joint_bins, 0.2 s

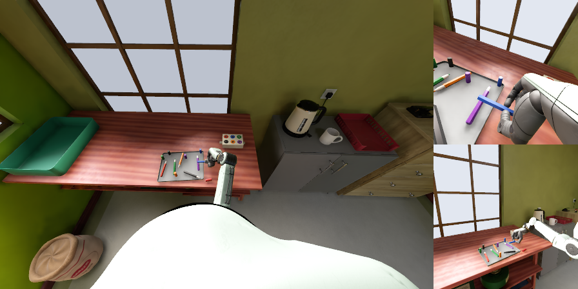R joints 28 6 96 28 -71 -9, 597 -123 822, 8 36 -93, 98 -22 0, 1, tips 22 40 128, 24 68 131, 8 53 79, -13 50 70. Torso joints 676. Camera 102 -23 1650, 59 -19 -79, -30 -95 0

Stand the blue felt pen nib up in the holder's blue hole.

128 128 129 128 126 129 1 128 128 128 129 127 128 128 128 128 128 128 128 128
